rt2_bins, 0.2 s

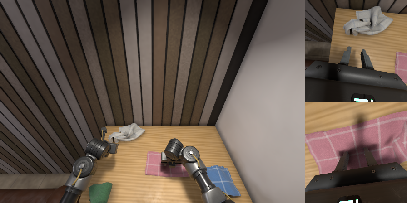R 528 -103 836, 15 -1 -99, -5 -100 0, 46. L 586 238 930, 59 2 -80, -11 -99 -10, 30. Base. Head 0 38. Camera 137 0 1610, 79 0 -62, 0 -100 0

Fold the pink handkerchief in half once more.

0 128 128 127 128 128 128 165 128 128 128 128 128 128 185 128 128 128 128 128
